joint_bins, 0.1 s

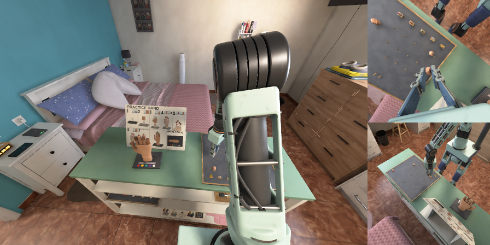R joints -24 28 -27 117 19 39 114, 457 5 948, 0 0 -100, -76 65 0, 17. Torso joints 398. Base. Camera 5 142 1544, 76 6 -65, 8 -100 0

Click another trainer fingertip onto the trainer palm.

117 123 128 124 122 135 136 0 128 128 128 128
